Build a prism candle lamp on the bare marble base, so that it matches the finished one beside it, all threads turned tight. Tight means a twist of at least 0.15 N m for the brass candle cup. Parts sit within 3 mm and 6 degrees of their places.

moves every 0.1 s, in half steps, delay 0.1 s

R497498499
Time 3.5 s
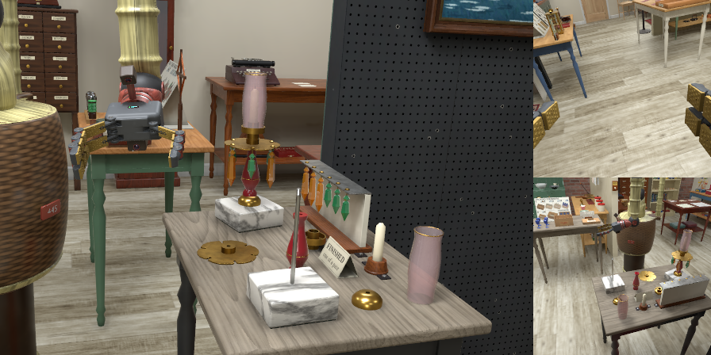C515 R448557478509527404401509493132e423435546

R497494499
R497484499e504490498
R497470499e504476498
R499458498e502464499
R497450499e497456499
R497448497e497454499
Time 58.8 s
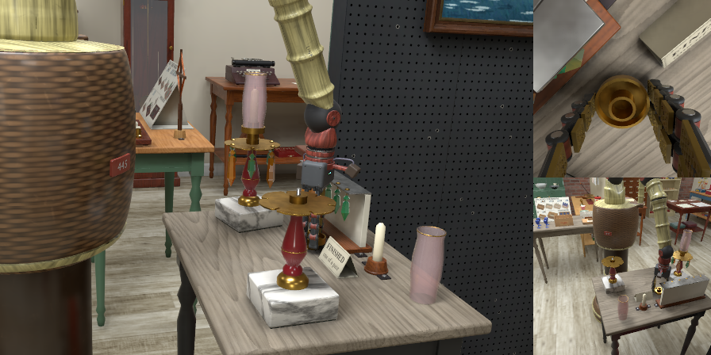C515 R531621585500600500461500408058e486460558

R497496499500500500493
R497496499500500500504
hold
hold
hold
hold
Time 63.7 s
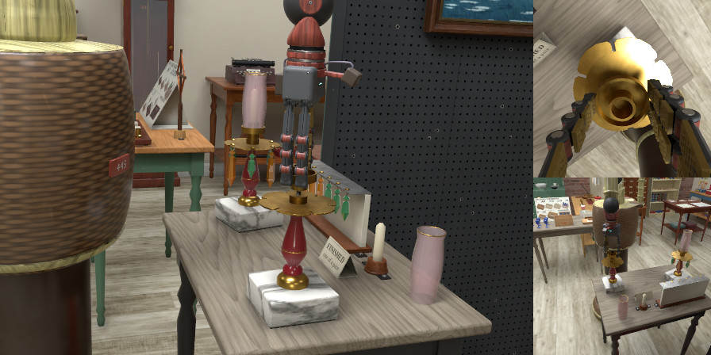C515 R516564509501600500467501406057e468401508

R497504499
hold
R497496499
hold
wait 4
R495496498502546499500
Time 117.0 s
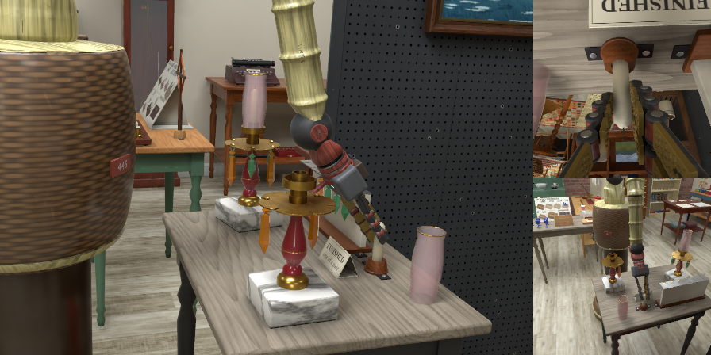C515 R562606556557580518471500596018e488452534

R484452485500502500500
R472446473
R463434462500504500500
R453424451500506500500
R448416445500508500500
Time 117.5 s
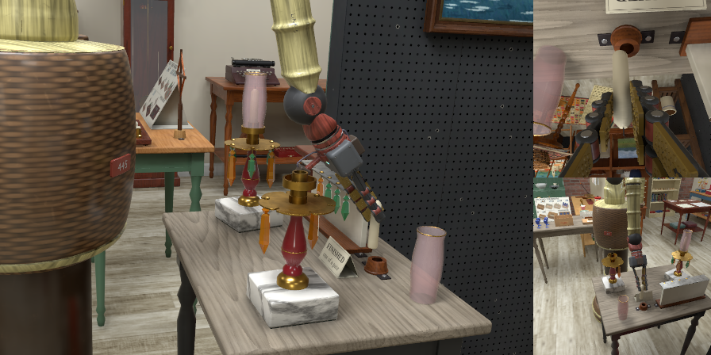C515 R557592551557580517472500596018e483437530

R445416442500508500500
R444416445500508500500
R443418443498508501500
R445416444498510501500
R445416442500510500500
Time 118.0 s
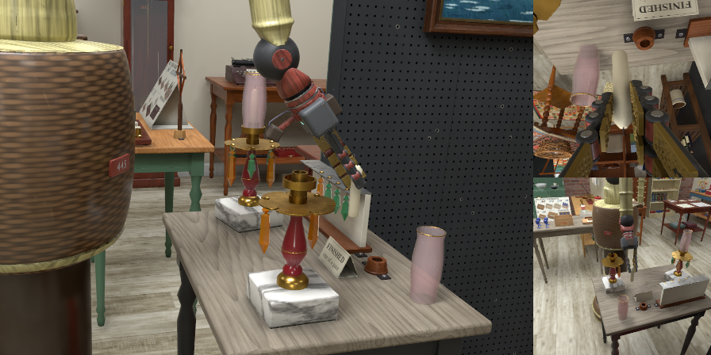C515 R541569536559580512480500598018e468411520

R445416442500510500500
R444416440498510501500
R444418440498512501500
R441422439500514500500
R441432439500514500500
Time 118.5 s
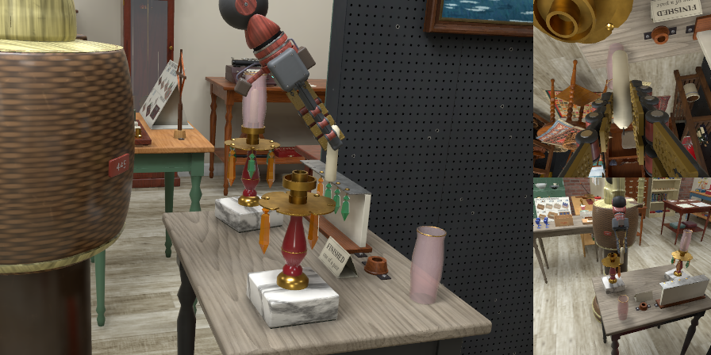C515 R527547521560580507489500599018e448391511

R444454446498512501500
R452480454498510501500
R468504469498508501500
R482516480
R491512491500502500500
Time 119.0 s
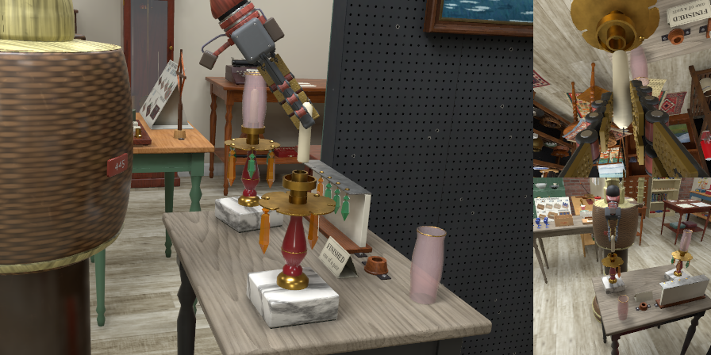C515 R515541509560580501498500600018e441387508

R496502495
hold
hold
hold
hold
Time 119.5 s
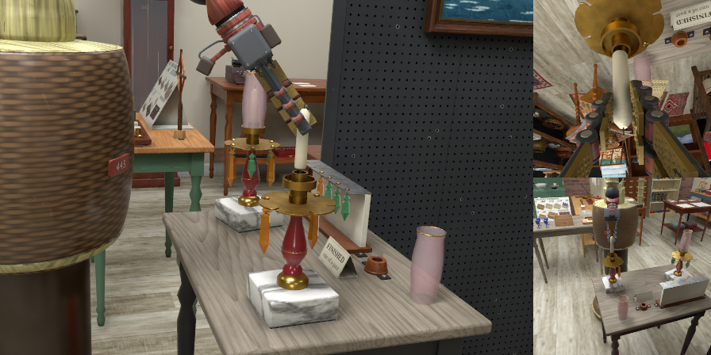C515 R514542509560580501498500600018e441387507

R499504498502500499500
R499508498504500500500
hold
R497498499
hold
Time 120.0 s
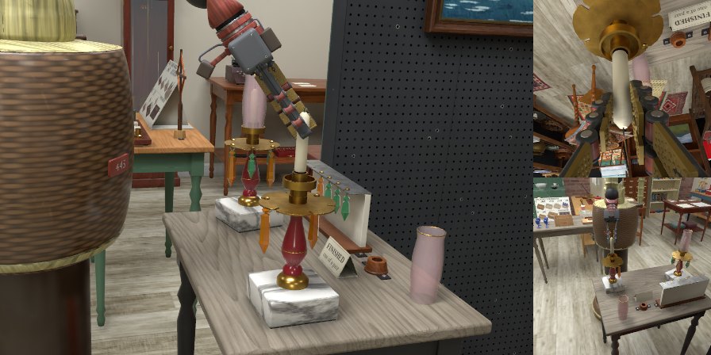C515 R515544509560580503498498600018e442388507

hold
hold
R497498499
R497502499
R497504499
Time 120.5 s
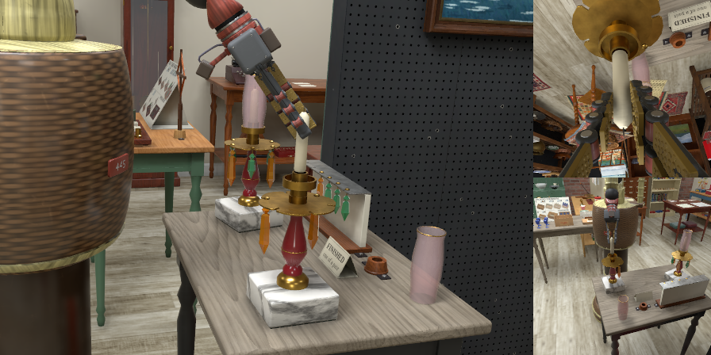C515 R514544509560580503498498600018e443388507

R499504498
R499504498
R497506499
R495506498
R495506498
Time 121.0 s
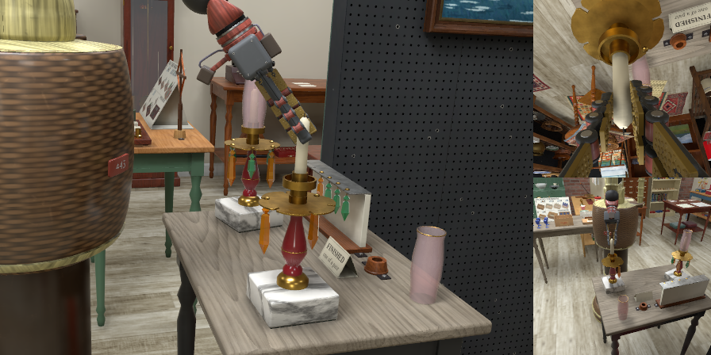C515 R515546509560580503498498600018e445390507

R497506499
R497506499
R497506499
R497506499
R497506499
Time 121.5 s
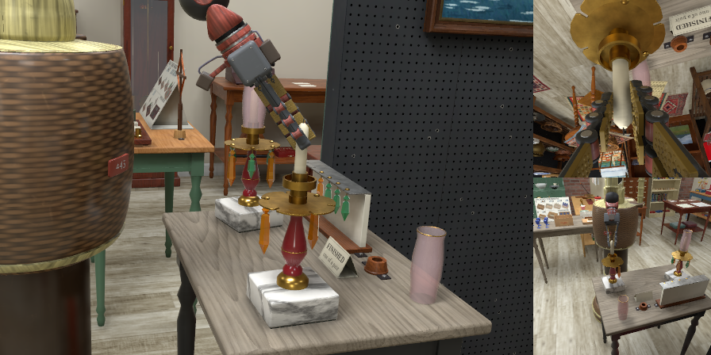C515 R515549509560580503498498600018e446392507

R497504499
hold
R497496499
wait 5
R497498497500500500513
hold
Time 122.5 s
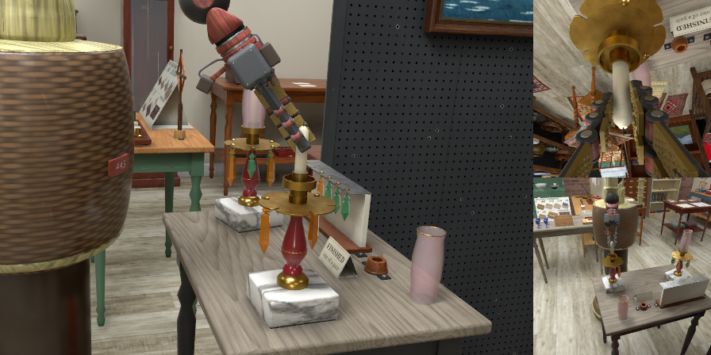C515 R515550509560580502498498600018e447393507

hold
hold
hold
R497496499
hold
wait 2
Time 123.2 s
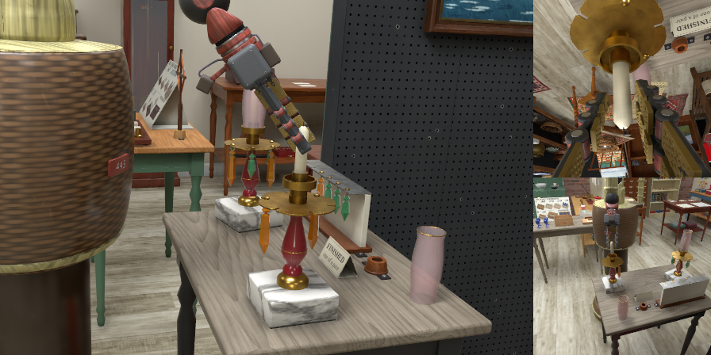C515 R515550509560580502498498600032e447393507

R477488497500500500508
R455482499500500500520
R442480509500498500500
R445486523500494500500
R460496543500490500500
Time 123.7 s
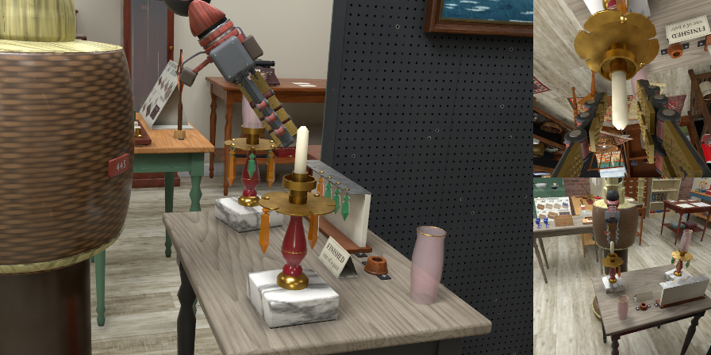C515 R504547511560580503497498600040e441389508

R484502560500492500500
R517502574500500500500
R543498579500508500528
R558506572500514500500
R566520558500518500500
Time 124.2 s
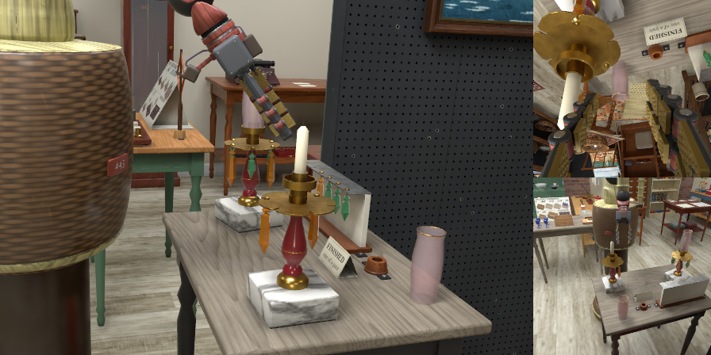C515 R511548530560580501499500600062e445391521

R572542537500518500500
R576558522502516499500
R574570508502516499500
R569574501502514499500
R566578496500512500500
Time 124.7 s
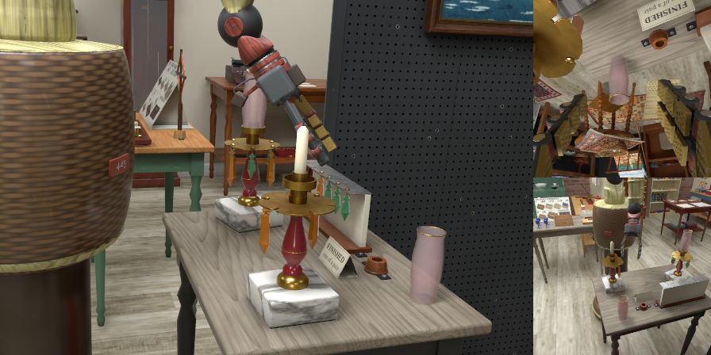C515 R529563536559581492514500599080e461403531

R566580494500510500500
R564580490502510499500
R563582489501510497500
R562582487501510497500
R562582487500508500500
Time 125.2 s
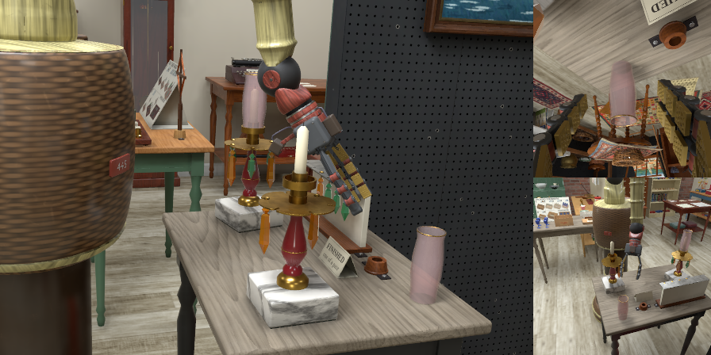C515 R547585535557581486524500597080e478426535

R560578486500508500500
R555570486501506497500
R541554488501504497500
R526534490
R514514491502502499500
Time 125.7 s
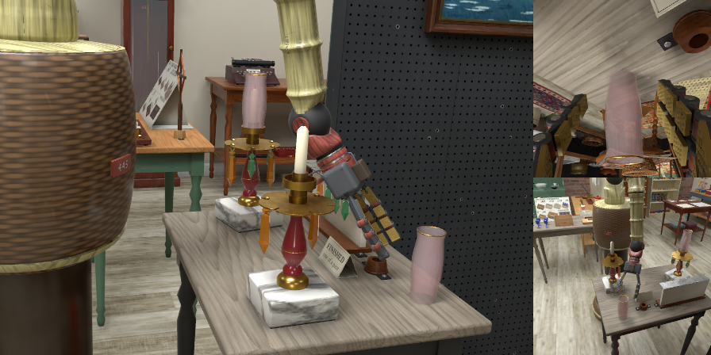C515 R562605532556581482530500595080e491449535

hold
hold
hold
R521502493
R544508486
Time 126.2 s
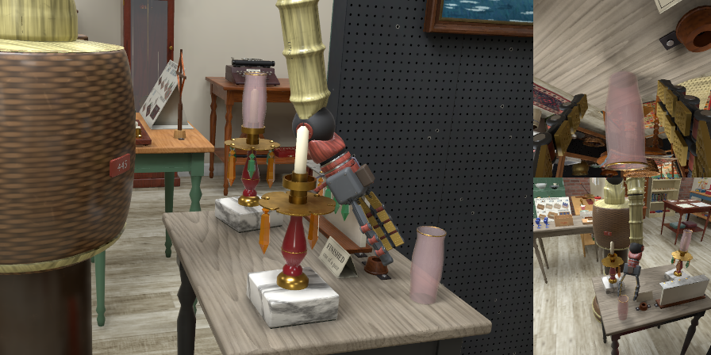C515 R564606531556581482531500595079e492451534

R558510482
R558510482499500498480
R550506484
R537504485
R520498491
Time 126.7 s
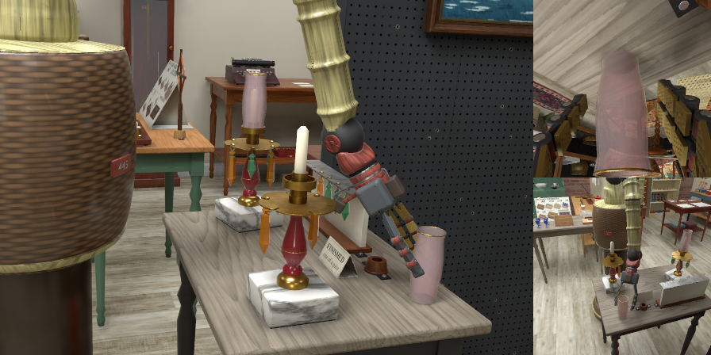C515 R579610527557580481531500595078e497457530

hold
hold
R497494499500500500489
hold
hold
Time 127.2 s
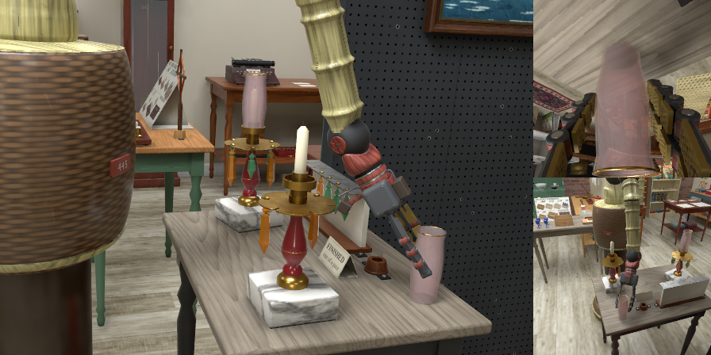C515 R579610527557580481531500595057e498458530

hold
R497498497500500500494
hold
hold
R494480496
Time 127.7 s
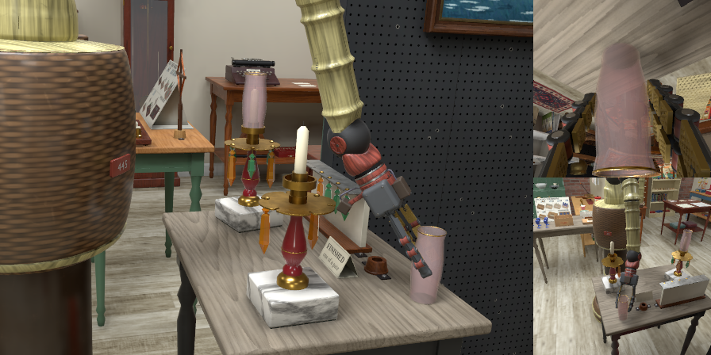C515 R579610527557580482531500595057e498458530

R489462496
R484446494501498497500
R474444492500496496500
R467440491
R465436490498498496500
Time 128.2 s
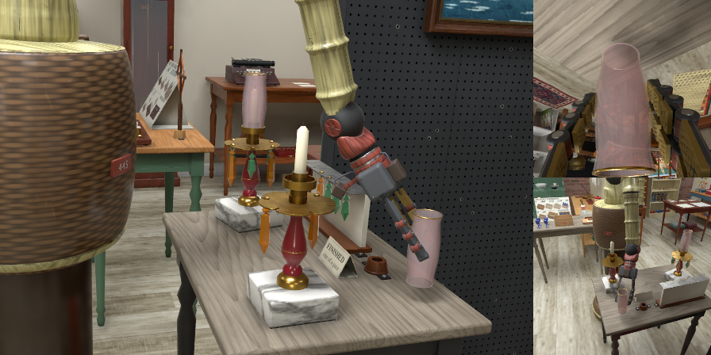C515 R574598526558579483529499596057e494446528

R457424489497496495500
R449414486497494495500
R444406484497496495500
R441404483497496495500
R441404483497494495500
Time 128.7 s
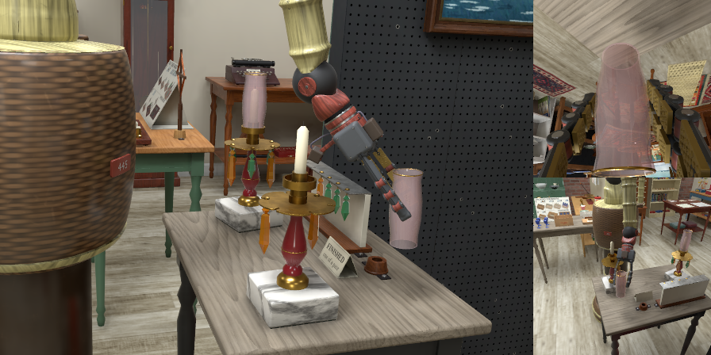C515 R562576523563576485525499597057e482424525

R442404485497494495500
R442404485497494495500
R442406485497494495500
R443404482498494496500
R443404482499494498500
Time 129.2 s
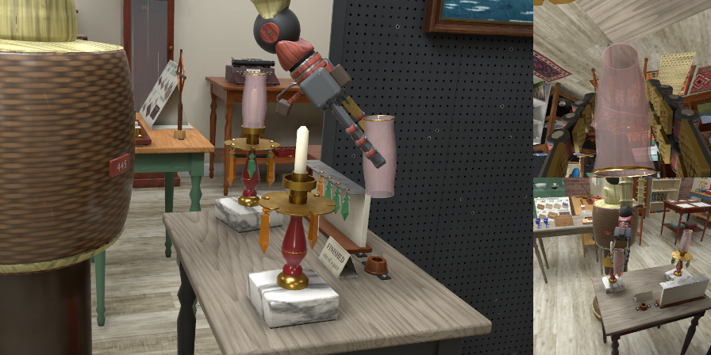C515 R546551519568573488518500598057e464402520

R441404483500494500500e416426475
R441406483498492501500
R441404483500488504500
R439408482501486511500
R434416477500486515500
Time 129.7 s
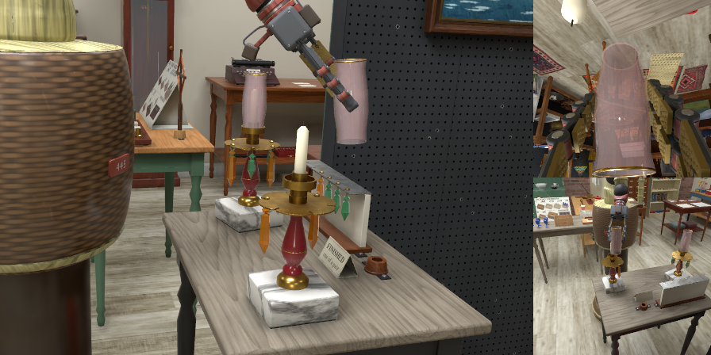C515 R531527515566575495508500600057e438382512

R429430475501484517500
R429462471500486513500
R436498470499492507500
R458530480
R482546489
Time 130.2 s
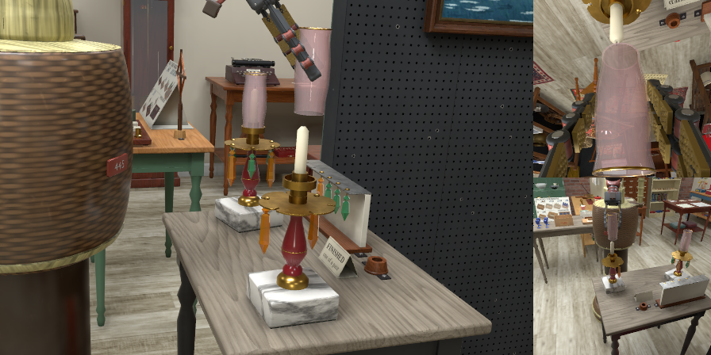C515 R515521509560580501499500600057e419377507

R495562494
R498568496
R495570498
R493566499
R493556499
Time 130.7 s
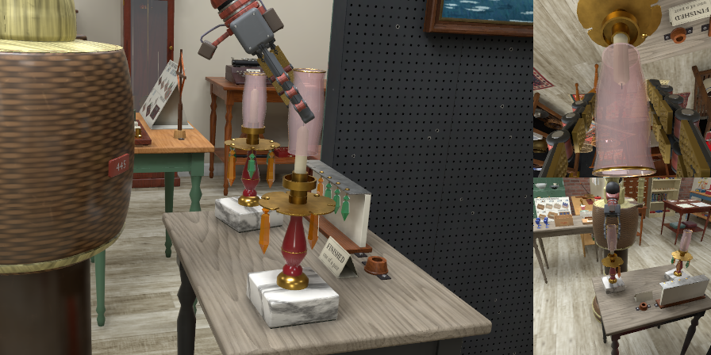C515 R515540509559581500499500600057e435387508

R496542500
R497522499
hold
Re495504498
hold
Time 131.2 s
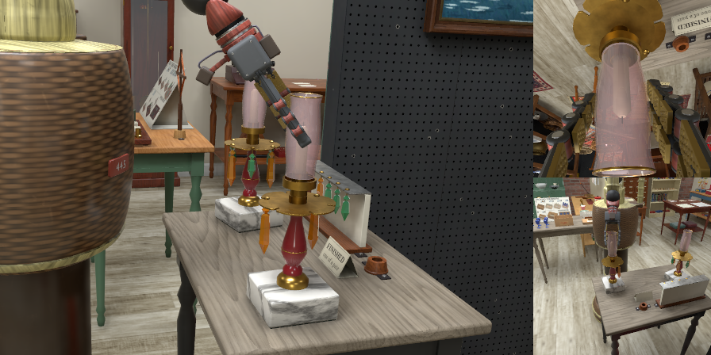C515 R514546509559580501499500600057e440391508

hold
hold
R499500498
R497504497
R495506498
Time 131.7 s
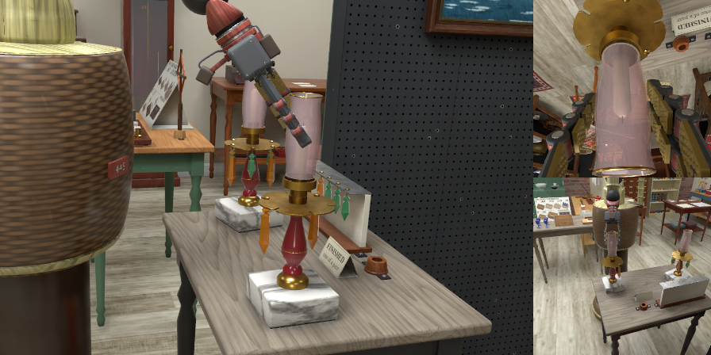C515 R514547509559581501499500600057e440392508

R495506498
R497506499
R497506499
R497506499
R497506497
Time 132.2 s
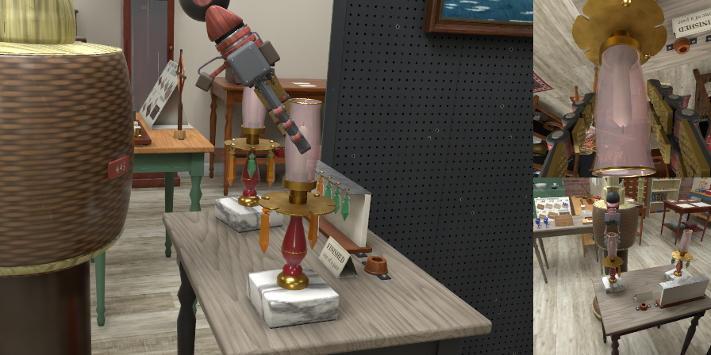C515 R514549509559580501499500600057e441393508

hold
R497498499
hold
hold
R497496499500498500515
hold
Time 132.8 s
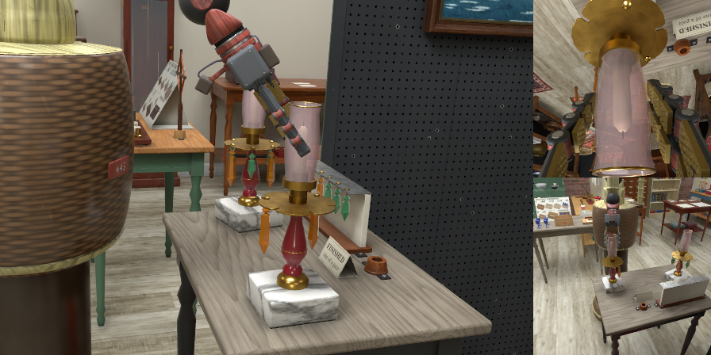C515 R514550509559581501498500600057e442394508

hold
hold
hold
hold
hold
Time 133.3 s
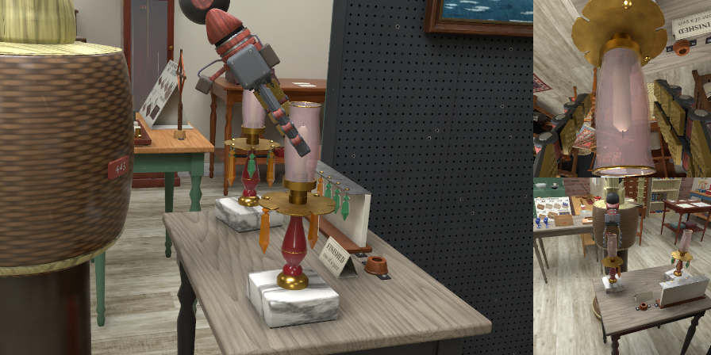C515 R514550509559581501498500600072e442394508

hold
R474494497500500500508
R452490496
R437488498
R437490503502500499460
R450502516500496500460
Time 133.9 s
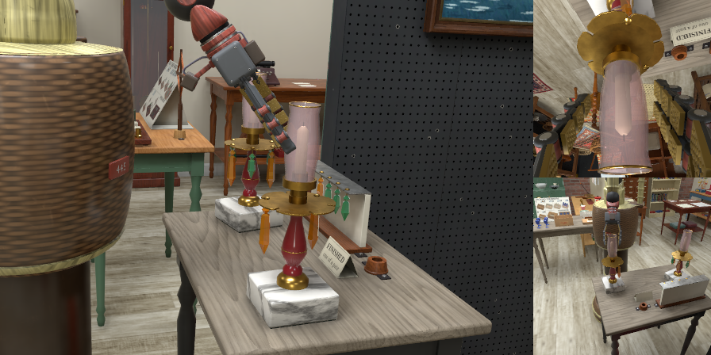C515 R505549509559581501498500600072e436391508

R466518536500490500460
R479538560500482500460
R489550580501476497460
R504556589502478495460
R518560586502482490500
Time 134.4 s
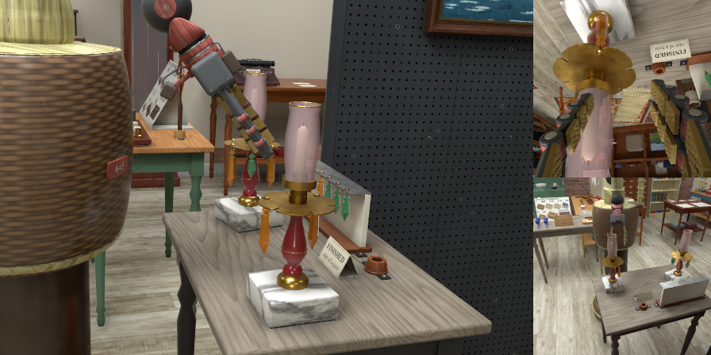C515 R499558523560580509485501599057e443401516

R530558585505484487500
R538558582506488484500
R547556578507492481500
R550556576507494481500
R553556577507496481500
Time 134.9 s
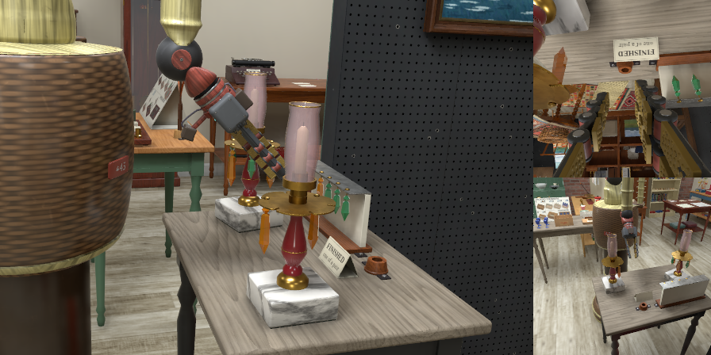C515 R509574545569571517475501597030e454423531

R554556574507498481500
R554554574506498484500
R554554574505496487500
R554554574505496487500
R553554572504496489500
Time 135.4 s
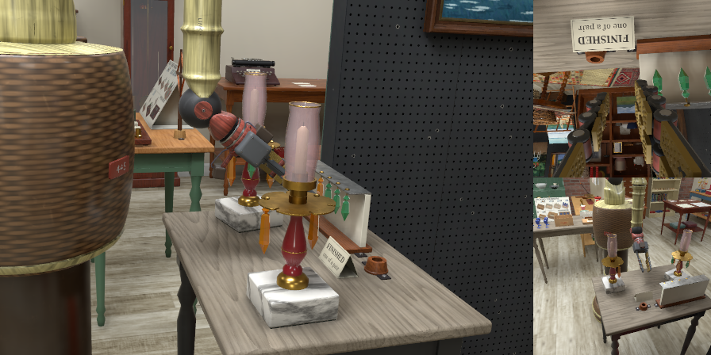C515 R525590565578559521473500596030e460447544

R552550571503496492500
R548546566504496494500
R537536551503496497500
R525524535502496499500
R512508516e519516513
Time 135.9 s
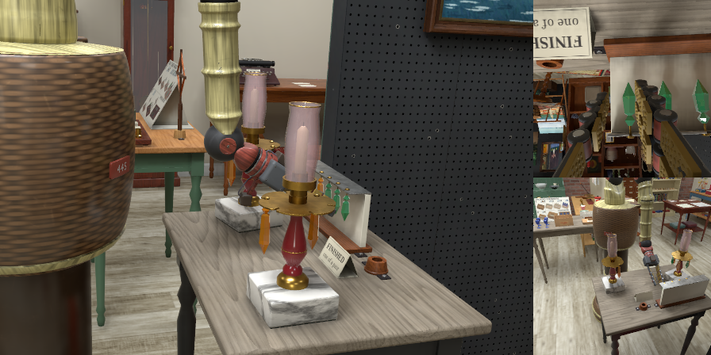C515 R537603581581554524471500596030e464463552

Re515506509
hold
hold
R515500504
R533504509500500500490
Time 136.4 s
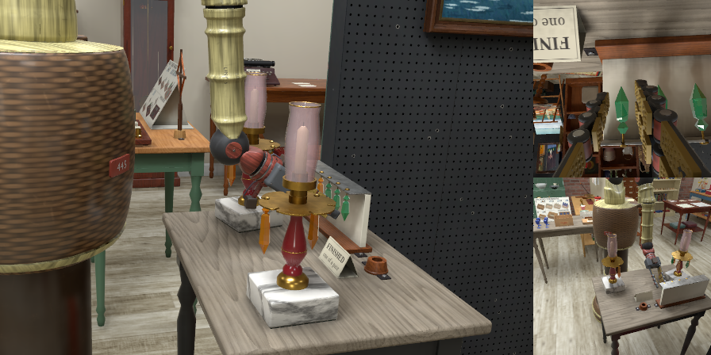C515 R538604583580554525470500595030e466464553

R538504511
R531502510
R515500504
hold
hold
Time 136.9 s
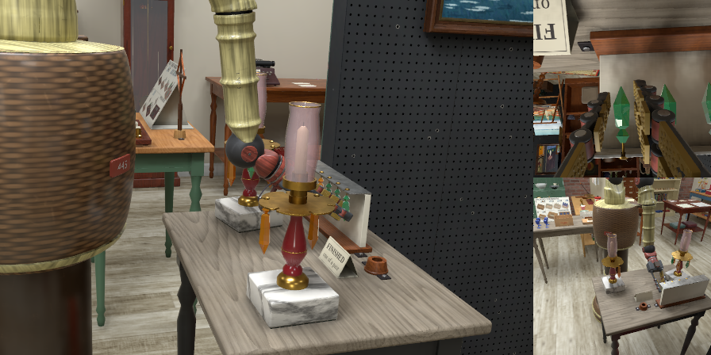C515 R546606585580554525470500595020e468466553

R497494497500500500494
hold
hold
hold
R497496499500500500495
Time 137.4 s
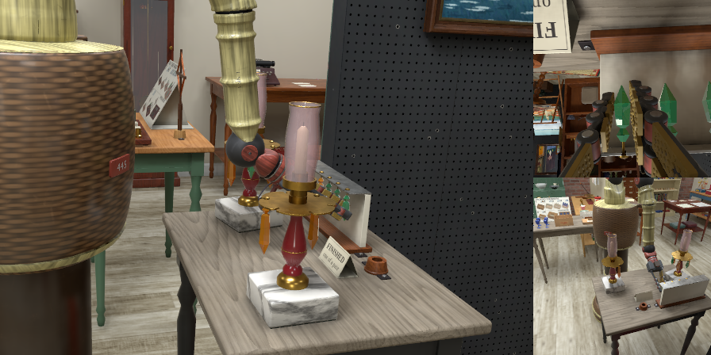C515 R546606585580554525470500595017e468466552

R497496499
hold
hold
R489494496
R479490492
R465490487
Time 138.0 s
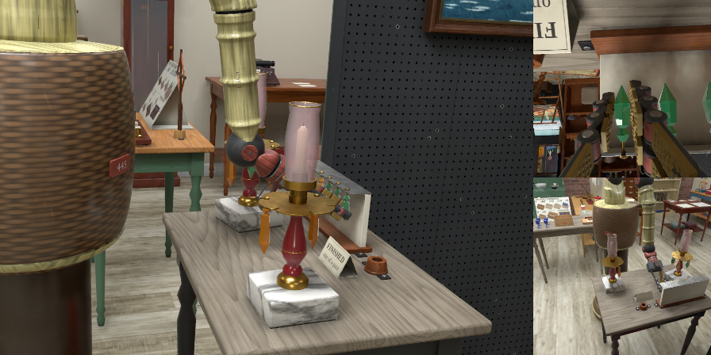C515 R545606584580555525470500595017e468465553

R456490481499504498500
R453490469499512498500
R455484459500520500500
R457480449502530499500
R458478442500536500500
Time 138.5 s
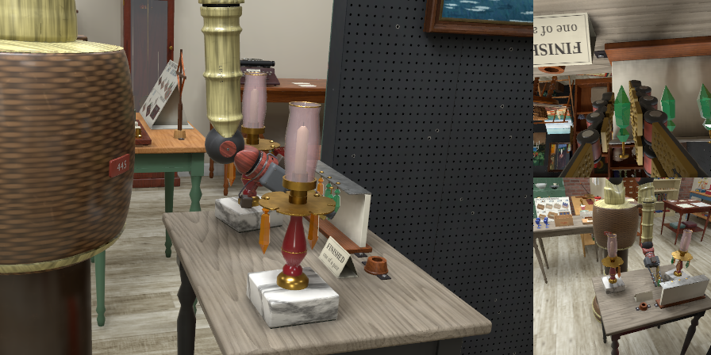C515 R535603578582555519477500597017e463462554

R456478439500538500500
R455476437499540498500
R454478433499540498500
R455476435500540500500
R455476435500540500500
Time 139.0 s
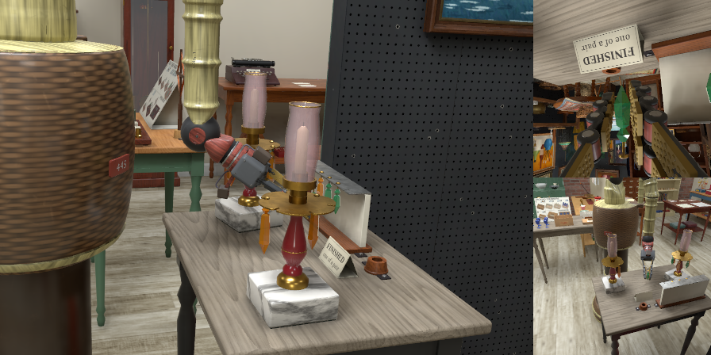C515 R522598561583554489514499599017e456455561

R456476434498542501500
R456478434498542501500
R457476436499540498500
R460478437499538498500e494488505
R463480438500536500500
